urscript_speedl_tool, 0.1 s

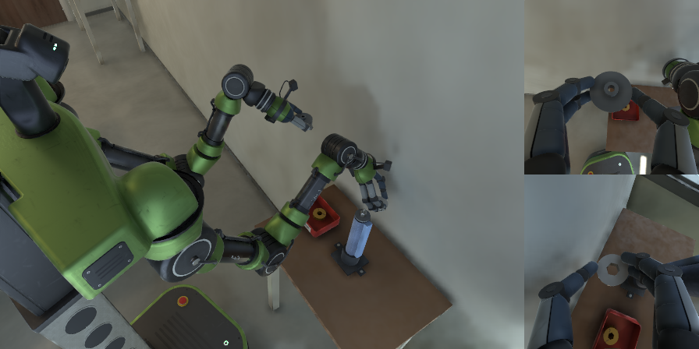R 326 870 651, 48 76 -44, -52 -16 -84, 36, tips 0 -28 145, 12 21 145, -12 29 147. L 93 689 815, 62 69 37, 52 0 -86, 47, tips 0 32 144, 12 -31 146, -12 -33 146. Camera 1797, -3 75 66, 100 4 0

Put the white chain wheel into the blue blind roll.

speedl(in_tool([0.136, 0.107, -0.135, -0.25, 0.08, 0.27]), a=5) # right
rq_move(214) # right
set_thumb([0.000, 0.000, 0.000]) # right
set_index([0.000, 0.000, 0.000]) # right
set_middle([0.000, 0.000, 0.000]) # right
speedl(in_tool([0.000, 0.000, 0.000, 0.00, 0.00, 0.00]), a=5) # left
rq_move(190) # left
set_thumb([0.000, 0.000, 0.000]) # left
set_index([0.000, 0.000, 0.000]) # left
set_middle([0.000, 0.000, 0.000]) # left
